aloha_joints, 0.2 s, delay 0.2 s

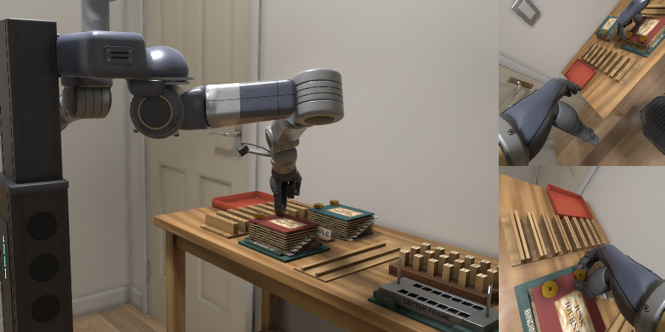R joints 40 95 -110 101 74 -34 26, 492 -71 76, 0 -1 -100, 71 71 -1, 19, tips 15 30 124, 23 63 125, 6 64 125, -10 42 56, -22 42 51. L joints 88 80 -46 131 98 -103 27, 307 277 259, -12 0 -99, -96 24 12, 96, tips 15 12 123, 21 -106 124, 4 -106 125, -13 -107 122, -28 -104 102. Torso joints 568. Base. Camera -396 -1170 443, 57 80 -18, 81 -58 2
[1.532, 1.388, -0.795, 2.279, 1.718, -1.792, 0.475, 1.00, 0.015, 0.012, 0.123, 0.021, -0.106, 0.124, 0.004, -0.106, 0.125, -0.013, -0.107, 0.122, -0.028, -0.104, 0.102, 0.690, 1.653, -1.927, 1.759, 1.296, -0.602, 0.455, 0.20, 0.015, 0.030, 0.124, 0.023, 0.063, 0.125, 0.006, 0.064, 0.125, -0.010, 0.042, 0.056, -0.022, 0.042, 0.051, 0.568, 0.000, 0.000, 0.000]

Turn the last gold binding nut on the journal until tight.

[1.534, 1.385, -0.796, 2.281, 1.717, -1.791, 0.474, 1.00, 0.015, 0.012, 0.123, 0.021, -0.106, 0.124, 0.004, -0.106, 0.125, -0.013, -0.107, 0.122, -0.028, -0.104, 0.102, 0.582, 1.573, -1.864, 1.854, 0.836, -1.054, 1.345, 0.04, 0.016, 0.043, 0.121, 0.022, 0.057, 0.123, 0.006, 0.056, 0.122, -0.010, 0.042, 0.056, -0.022, 0.042, 0.051, 0.568, 0.000, 0.000, 0.000]
